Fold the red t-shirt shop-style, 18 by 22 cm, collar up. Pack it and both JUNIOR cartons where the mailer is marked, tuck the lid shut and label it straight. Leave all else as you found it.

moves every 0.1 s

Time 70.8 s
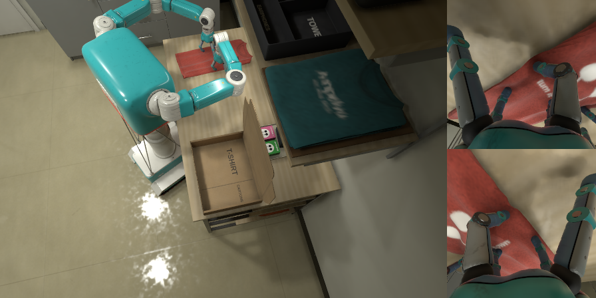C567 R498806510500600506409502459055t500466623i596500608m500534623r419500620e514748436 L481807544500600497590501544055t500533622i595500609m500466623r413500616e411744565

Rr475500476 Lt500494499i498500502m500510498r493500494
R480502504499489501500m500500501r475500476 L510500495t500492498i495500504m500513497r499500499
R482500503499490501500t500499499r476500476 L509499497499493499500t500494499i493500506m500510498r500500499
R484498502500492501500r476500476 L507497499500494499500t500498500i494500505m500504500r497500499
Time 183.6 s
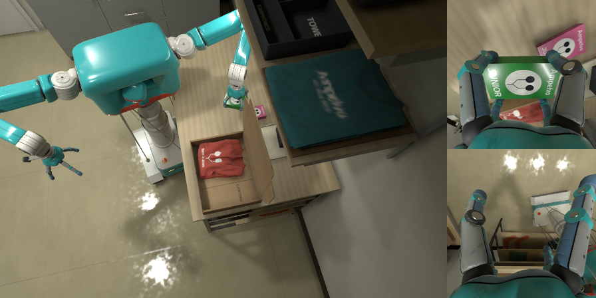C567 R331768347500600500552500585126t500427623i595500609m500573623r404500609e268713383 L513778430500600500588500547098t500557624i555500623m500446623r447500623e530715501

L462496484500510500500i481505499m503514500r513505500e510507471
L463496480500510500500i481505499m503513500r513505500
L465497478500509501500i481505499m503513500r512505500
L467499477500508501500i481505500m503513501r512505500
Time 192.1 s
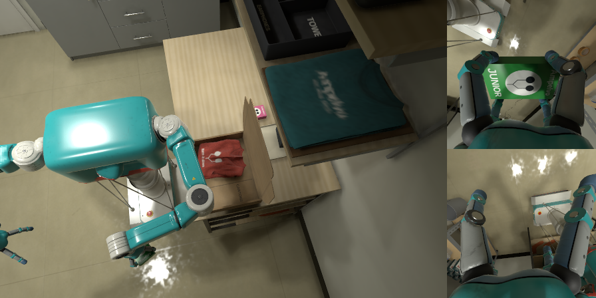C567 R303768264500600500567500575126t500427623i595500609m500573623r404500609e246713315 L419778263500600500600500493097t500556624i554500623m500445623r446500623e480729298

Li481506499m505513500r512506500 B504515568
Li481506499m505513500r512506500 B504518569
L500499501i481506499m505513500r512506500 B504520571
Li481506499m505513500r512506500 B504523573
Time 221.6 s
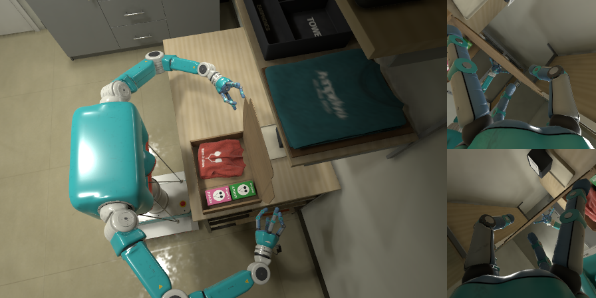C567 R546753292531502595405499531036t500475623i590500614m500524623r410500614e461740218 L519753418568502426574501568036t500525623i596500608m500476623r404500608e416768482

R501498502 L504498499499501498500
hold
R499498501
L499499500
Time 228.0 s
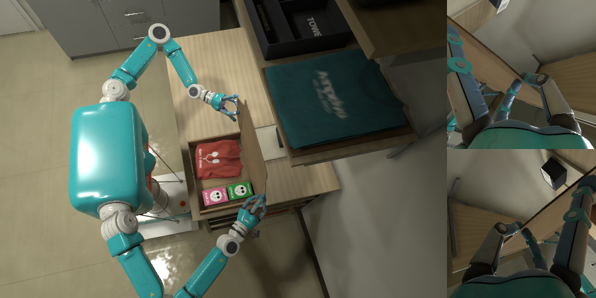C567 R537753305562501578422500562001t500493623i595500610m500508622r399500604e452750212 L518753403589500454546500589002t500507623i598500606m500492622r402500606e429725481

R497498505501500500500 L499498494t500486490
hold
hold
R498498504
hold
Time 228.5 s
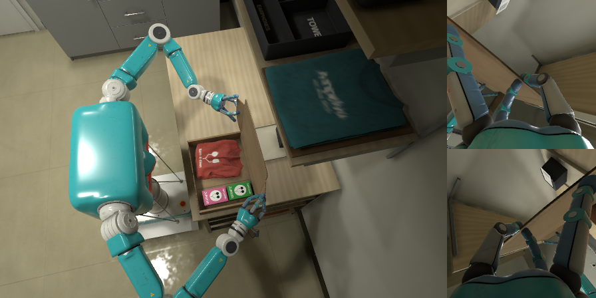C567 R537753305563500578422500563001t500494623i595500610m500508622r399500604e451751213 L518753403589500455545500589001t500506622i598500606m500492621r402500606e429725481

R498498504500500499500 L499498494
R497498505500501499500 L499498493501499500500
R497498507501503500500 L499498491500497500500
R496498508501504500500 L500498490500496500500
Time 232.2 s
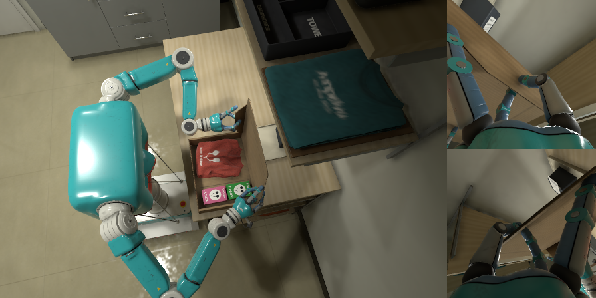C567 R537753312577500564436500577001t500494622i597500608m500508622r399500604e454766219 L517753391598500520480500598000t500502619i598500606m500490623r402500606e458728449

R499498504 L501498494500497500500
R499498504 L501498494500498500500
L500498494500499500500
hold
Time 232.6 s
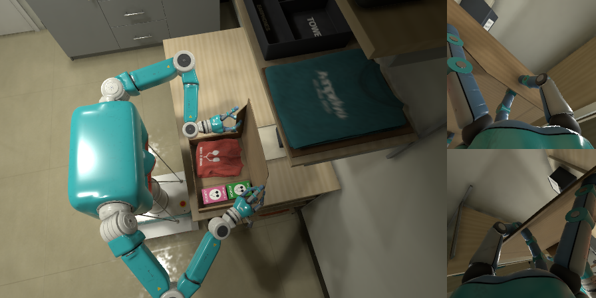C567 R537753312577500564436500577001t500494622i597500608m500508622r399500604e455766220 L518753391597499525475500597000t500502619i598500606m500490623r402500606e459729446

hold
hold
R499498503 Lt500504500m500496500
Lt500505500
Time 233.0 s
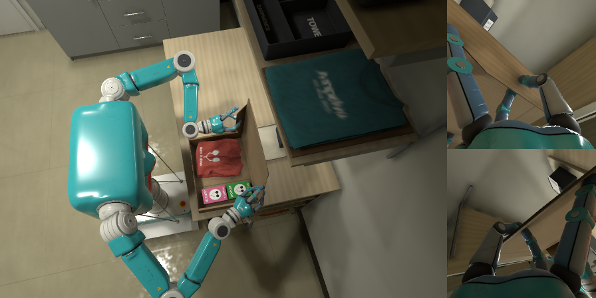C567 R537753312577500564436500577001t500494622i597500608m500508622r399500604e455766220 L517753391597499525475500597000t500503619i598500606m500490623r402500606e459729446

Lt500505500
L500499497t500506500m500497500
R499498502500500499500 Lt500506500m500499500
Lt500506499
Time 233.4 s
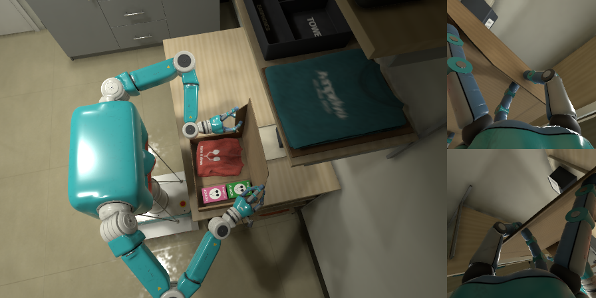C567 R537753313576500564436500576001t500494622i597500608m500508622r399500604e455766220 L518753390597499525475500597015t500515622i598500606m500486623r402500606e459729446

Lt500506499m500501500
Ri503500497 Lt500506499
Lt500506499
Rm500499500 Lt500506499
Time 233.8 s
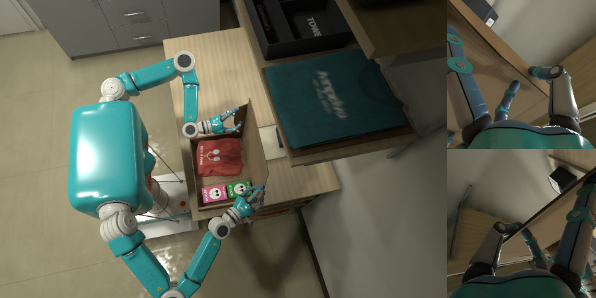C567 R537753313576500564436500576001t500494622i598500607m500508622r399500604e455766220 L518753390597499524476500597023t500523622i598500606m500487623r402500606e459729446

Ri502500497 Lt500505498
Ri502500497m500498500 Lt500505498
Lt500506498
Lt500509499
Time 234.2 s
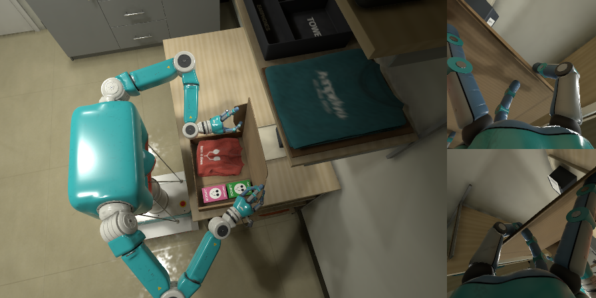C567 R537753313576500565435500576001t500495622i599500606m500509622r399500604e455766220 L518753390597500524476500597033t500533620i598500606m500487623r402500606e459729446

Lt500512501
Lt500515501
Lt500515501
Lt500511500
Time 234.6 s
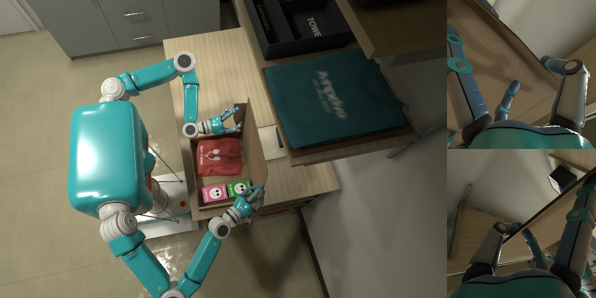C567 R537753313576500565435500576001t500495622i598500606m500509622r399500604e455766220 L518753390597500524476500597046t500547621i598500606m500487623r402500606e459729446

Lt500499501
L499498500t500492501
Lt500490500
Lt500491502m500496500
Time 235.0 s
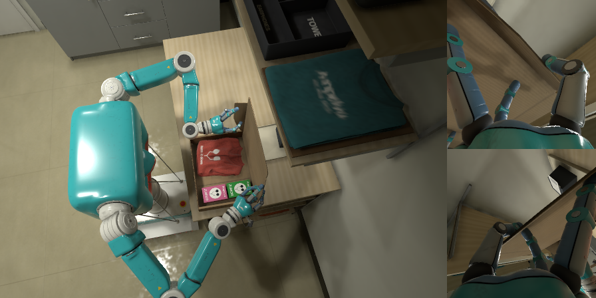C567 R537753313576500565435500576001t500495622i598500606m500509622r399500604e455766220 L518753390597500524476500597047t500548622i598500606m500487623r402500606e459729446

Lt500496503
hold
Lm500496500
Lm500496500
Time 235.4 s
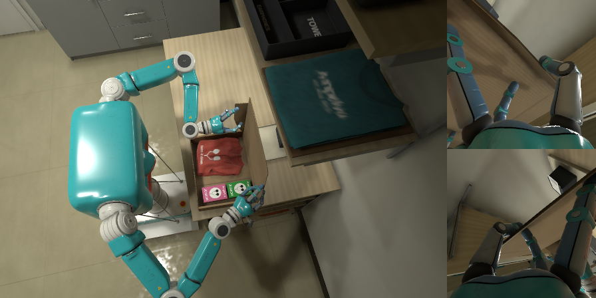C567 R537753313576500565435500576001t500495622i598500606m500509622r399500604e455766220 L518753390597500524476500597048t500545625i598500606m500483623r402500606e459729446

Lm500496500
Lm500495501
Lm500495501
Lm500494501
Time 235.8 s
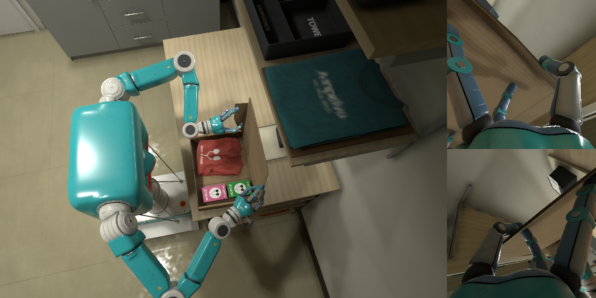C567 R537753313576500565435500576001t500495622i598500606m500509622r399500604e455766220 L518753390597500524476500597053t500545625i598500606m500479623r402500606e459729446

Lm500495501
Lm500495501
Lm500495500
Lm500495500
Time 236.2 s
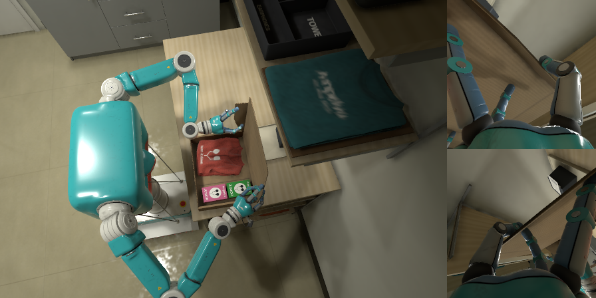C567 R537753313576500565435500576001t500495622i598500606m500509622r399500604e455766220 L518753390597500524476500597059t500545625i598500606m500473624r402500606e459729446

Lm500491500
L500499498m500491500
L501499497m500490500
L502498496m500490500
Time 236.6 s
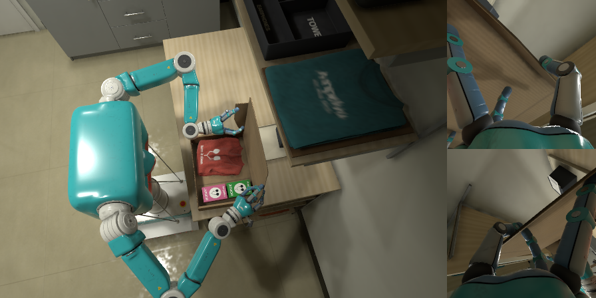C567 R537753313576500565435500576001t500495622i599500606m500509622r399500604e455766220 L518753389597500524476500597068t500545625i598500606m500464624r402500606e459730445

L502498495m500490500
L502498494m500491499
L502499495
L502499496m500496499
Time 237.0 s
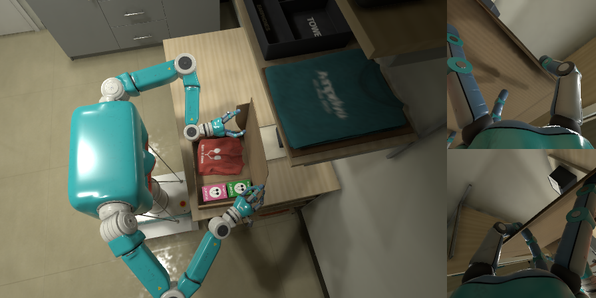C567 R537753313576500565435500576001t500495622i599500606m500509622r399500604e455766220 L519753387597500524476500597078t500546625i598500606m500454624r402500606e460730443

hold
hold
hold
L500498498
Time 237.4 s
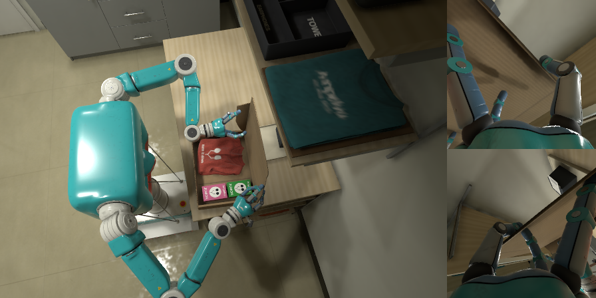C567 R537753313576500565435500576001t500495622i599500606m500509622r399500604e455766220 L520753387597500524476500597080t500546625i598500606m500452623r402500606e460730443

L500498496
L501498493
L501499491
L501499490
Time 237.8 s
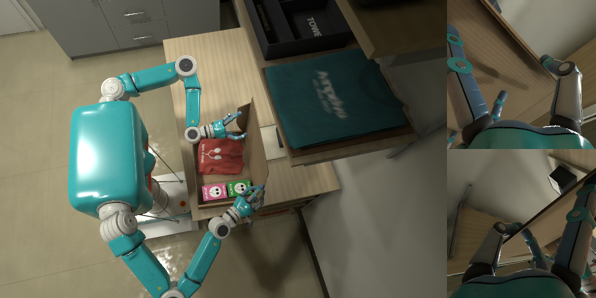C567 R537753313576500565435500576001t500495622i599500606m500509622r399500604e455766220 L520753384597500524476500597082t500547625i598500606m500452623r402500606e461731440

L501498489
L502498488
L502499488
L501499488
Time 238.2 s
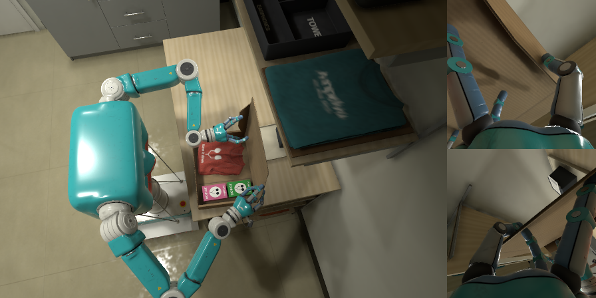C567 R537753313576500565435500576001t500495622i599500606m500508622r399500604e455766220 L521753380597500524476500597084t500550625i598500606m500452623r402500606e462731436

L500498489
L500498491
L500498494
hold
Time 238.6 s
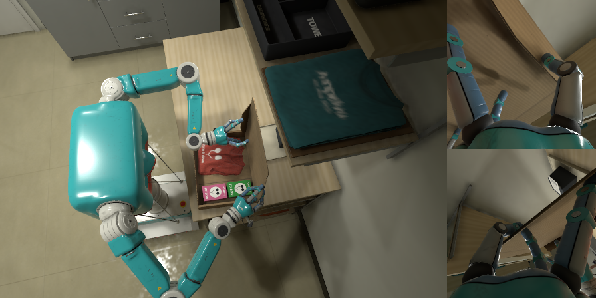C567 R537753313576500565435500576000t500495622i599500606m500508622r399500604e455766220 L522753377597500524476500597085t500550625i598500606m500452623r402500606e463732433

hold
hold
hold
hold
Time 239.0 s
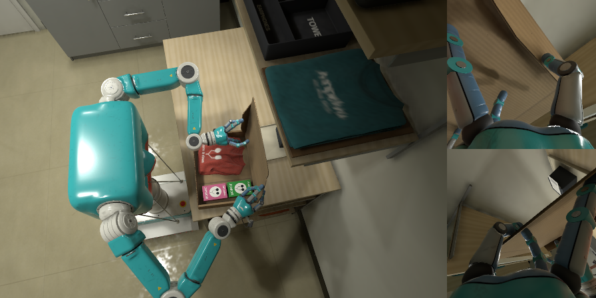C567 R537753313576500565435500576000t500495622i599500606m500508622r399500604e455766220 L522753376597500524476500597085t500550625i598500606m500452623r402500606e463732433

L499499501
L498499503500501500500
L497499507500502500500e497495510
L496499511500502500500
